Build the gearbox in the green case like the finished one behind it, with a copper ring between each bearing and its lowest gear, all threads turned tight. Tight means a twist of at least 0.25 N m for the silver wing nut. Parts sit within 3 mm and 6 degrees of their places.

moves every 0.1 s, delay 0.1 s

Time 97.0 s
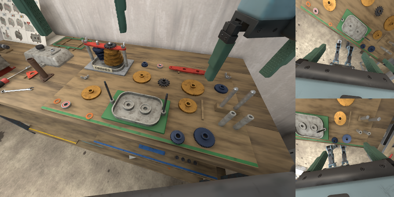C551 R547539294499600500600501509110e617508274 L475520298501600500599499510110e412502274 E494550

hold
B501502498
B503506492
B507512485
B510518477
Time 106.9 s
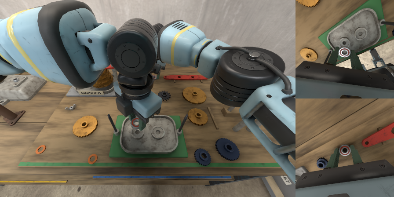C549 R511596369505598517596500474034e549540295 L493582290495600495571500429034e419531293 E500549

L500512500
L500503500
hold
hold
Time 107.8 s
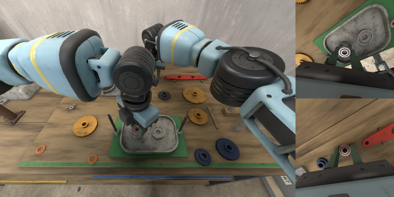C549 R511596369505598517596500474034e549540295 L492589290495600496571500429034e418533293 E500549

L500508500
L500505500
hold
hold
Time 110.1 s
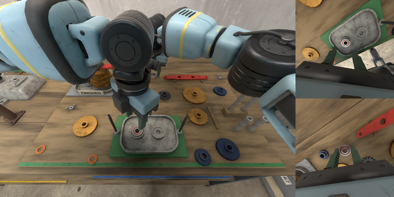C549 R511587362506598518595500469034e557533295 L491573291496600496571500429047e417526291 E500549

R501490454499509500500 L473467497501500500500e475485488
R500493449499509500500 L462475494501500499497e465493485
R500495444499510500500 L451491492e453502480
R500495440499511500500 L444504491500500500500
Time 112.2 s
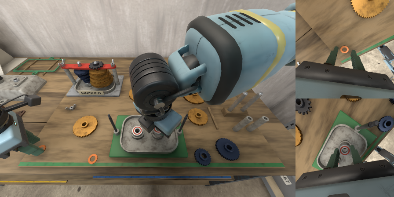C549 R510586291513598512570500429034e577515290 L414594278500600500571500429039e356544228 E500549

R501504502 L499510499
R501507501 L499512499
R500509500 L499511499
R500510500 L500507500
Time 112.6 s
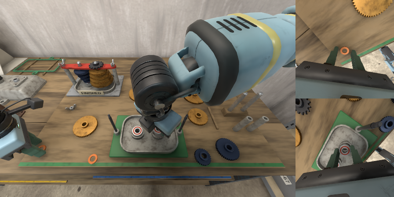C549 R510588291513598512570500429034e577516290 L413598277500600499571500429039e356545227 E500549

R500509500
R500505500
hold
hold
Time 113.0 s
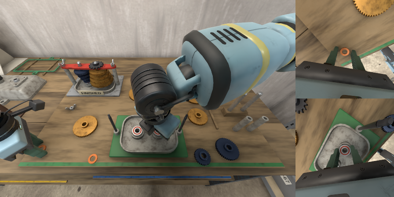C549 R510591291513598513570500429034e577518291 L413599278500600500571500429039e356545227 E500549

L500502500500500500461
hold
hold
hold
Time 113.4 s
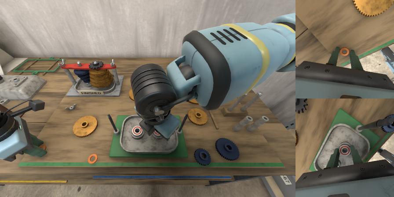C549 R510591291513598513570500429034e577518291 L413599277500600500571500429027e356545227 E500549

hold
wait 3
R500501500500500500513 L500494500
R500500501 L500483500500501500500
L501465501500502500500
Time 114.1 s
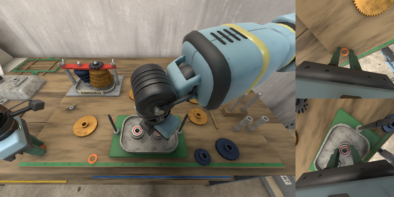C549 R510591291513598513570500429035e577518291 L413598277500600500571500429026e356545227 E500549

R500499500 L504452501500502500500
R500497500e500501500 L514447502499504500500e506485524
R500492500e501494498 L526450503499506501500e511480537
R501482500e503487495 L539461506500507501500
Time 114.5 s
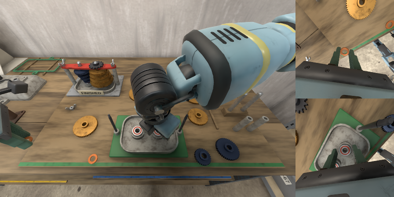C549 R510591291513598513570500429047e577518291 L416579278501600500568500426026e357541232 E500549

R501469500500500501500e506483492 L550473507500507500500
R501456501e508478489 L556485507500507500500
R505447502499500501497 L558491507500508499500
R515447505 L559494507500508499500
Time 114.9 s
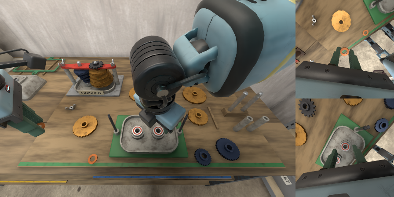C549 R511577291512598513570500429047e579510287 L437566281499600500560501420026e368531256 E500549

R527453508498500501497 L560496508500508499500
R541467511498500502500 L560496508500508500500e551485542
R551483514498500502500 L559495508500508500500e553484535
R555495515498500502500 L559495507500508499500
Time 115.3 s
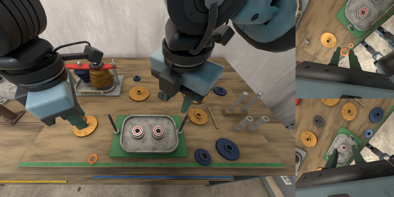C549 R522558294509599510570501429041e593505281 L463564284499600500549500413026e389525277 E500549

R555501515497500502496e548517478 L558496507500508499500
R556504516e544517476 L559498508500508499500
R557504516498500501500e541520475 L559503508500508500500
R556504516498500502500e536519474 L553517506501508500500
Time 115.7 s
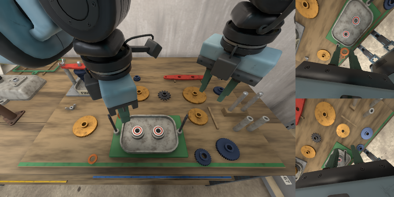C549 R547557301506600506571500429037e615512271 L489562288500600499538500408026e414521289 E500549

R555504516498500502495e531517474 L544532505501507499500
R555503516498500502500 L529544504500506499500
R555504515498500502500 L515549503500505499500
R554505515498500501500 L505540501
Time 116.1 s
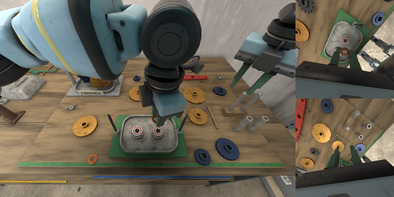C549 R572559307502600503571500429032e629521260 L508574290499600500528500404026e432526294 E500549

R549507514498500501500 L500525500
R535508510499500501500 L499512500
R520509506500500500497
R508505503500500500500
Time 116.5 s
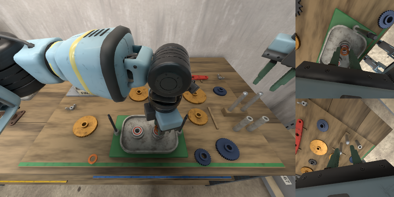C549 R592562313500600500571500429032e635527253 L510586290500600500526500403026e433534295 E500549

R502502501
hold
hold
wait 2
L500501500
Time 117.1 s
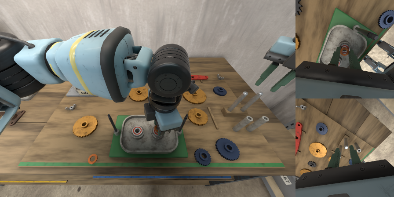C549 R595563313500600500571500429029e636528252 L510586290500600500526500403026e433534295 E500549

L500503500
L500506500e500500500
L500507500
L500507500
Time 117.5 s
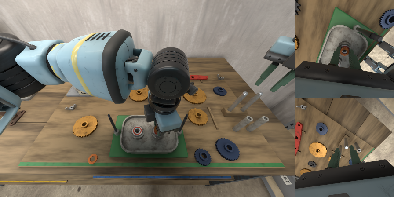C549 R595563313500600500571500429029e636528252 L510588290500600500526500403026e433534295 E500549

L500507500
L500504500
hold
hold
L500501500500501500510
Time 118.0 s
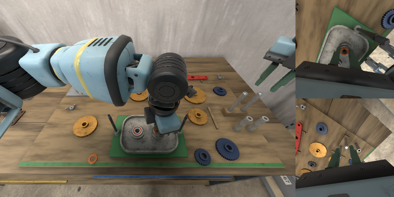C549 R595563313500600500571500429029e636528252 L510590290500600500526500403026e433535295 E500549

L500500500500501500513
hold
L500499500
L500496500
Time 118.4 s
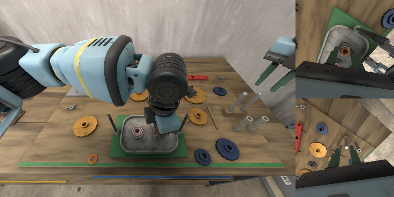C549 R595564313500600500571500429029e636528252 L510590290500600500525500403039e433535295 E500549

L500492500
L498482500500498500500
L495471499500497501500
L482465493499494501500
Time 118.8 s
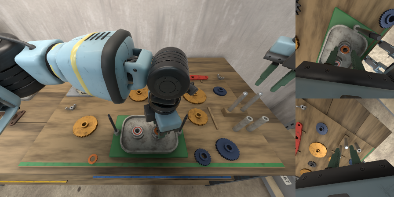C549 R595564313500600500571500429029e636528252 L509586290500600500526500404039e433533295 E500549

L467463488499491501500e470477492
Re500496499 L455470484500488501500e460479488
L449477481500487502500e453484486
L446483480499487502500e450491483
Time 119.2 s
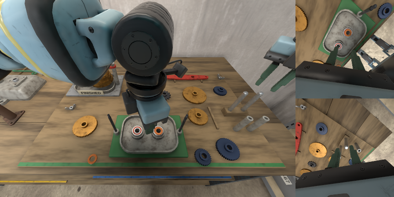C549 R595563313500600500571500429029e636527252 L497571285499600500538500408039e421524292 E500549

L446488480498487502500e448494479
L445496480499487502500
L448505481499487502500
L457524484499488502500
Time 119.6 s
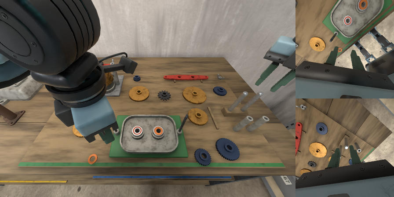C549 R595563313500600500571500429029e636527251 L473566276497600498556500417039e399521282 E500549

L469542488498489501500
L483550493498492501500
L494550497499495501500
L499538499e498519502
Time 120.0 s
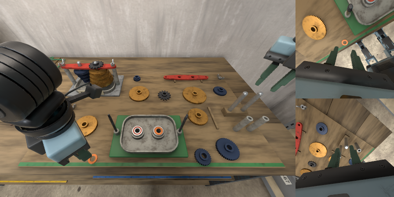C549 R595563313500600500571500429029e636527252 L459582271496600496569500427039e385532276 E500549

L500524500500499500500
L500511500
hold
hold
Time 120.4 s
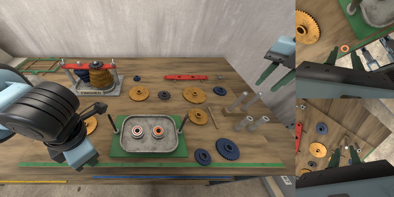C549 R595563313500600500571500429029e636527252 L458593271496600495570500429039e384538276 E500549

R500504498 L500505499
R500509495 L500510499
R500513496 L500512499
R500516498 L501511500
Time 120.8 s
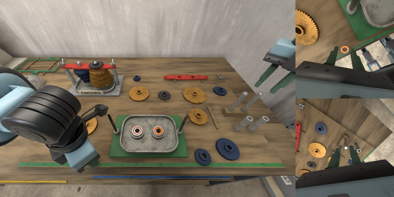C549 R595565312500600500571500429029e636528251 L458596271495600495570500429039e384539276 E500549

R501518500
R501517500 L500502500500500500461
R500514500
R500511500
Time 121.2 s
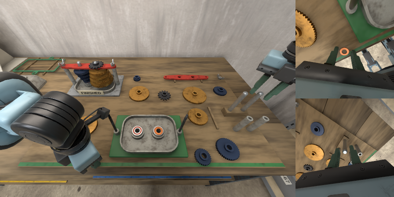C549 R595573312500600500571500429029e637531250 L458598271496600496570500429026e384541277 E500549

R500506500
hold
hold
R499500500500500500471
hold
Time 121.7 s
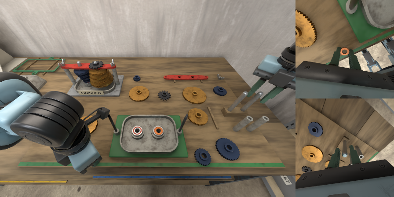C549 R595575312500600500571500429029e638532250 L458598271496600496570500429025e384541277 E500549

hold
hold
hold
hold
L500493500
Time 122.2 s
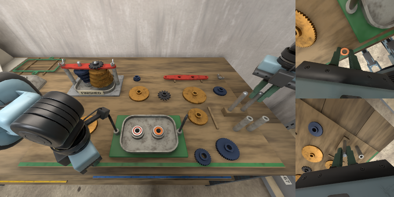C549 R595575312500600500571500429013e638532250 L458598271496600496570500429025e384541277 E500549

L500482500
L500465501
Re500499500 L501451502e501469496
L506445504e508464499
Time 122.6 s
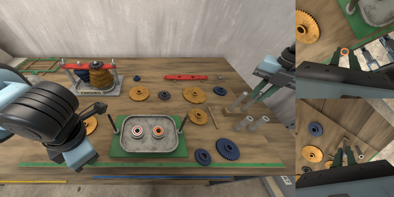C549 R595575312500600500571500429014e638532250 L459590271496600496570500429025e384536276 E500549

L513446508
L525453515
L537464521500499500500
L546479526
